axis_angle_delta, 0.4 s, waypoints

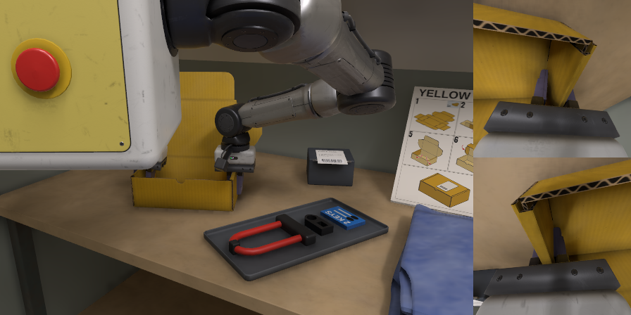R 514 -214 30, 0 0 -100, 12 99 0, 9. L 542 22 35, 3 16 -99, 11 98 16, 17. Base. Camera -416 -222 417, 95 1 -31, 0 -100 -1

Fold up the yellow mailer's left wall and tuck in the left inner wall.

right position: 0.0 -0.1 0.1; rotation: -0.62 0.75 -0.22 0.3; gripper: 0.0
left position: 0.0 0.1 -2.4; rotation: 0.53 0.84 -0.07 0.5; gripper: 1.6
base: 0.0 0.0 0.0
